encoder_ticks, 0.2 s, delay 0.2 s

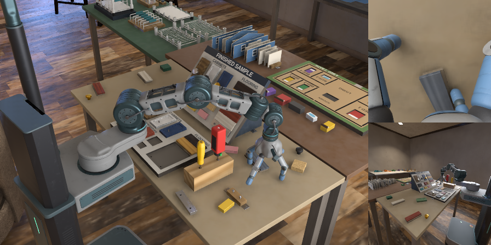R joints 1 47 65 50 1 66 -145, 575 -397 18, -1 0 -100, -11 99 0, 126, tips 0 -73 157, 124 0 138, 0 73 157, -124 0 138. Torso joints 575. Base. Camera -508 -1091 1137, 55 60 -58, 73 -69 -1
2060,2586,2783,2617,2054,2795,399,126,0,-73,157,124,0,138,0,73,157,-124,0,138,575,0,0,2048

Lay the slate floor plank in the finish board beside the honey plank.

2110,2511,2807,2558,2052,2828,425,127,0,-73,157,124,0,139,0,73,157,-123,0,138,575,0,0,2048
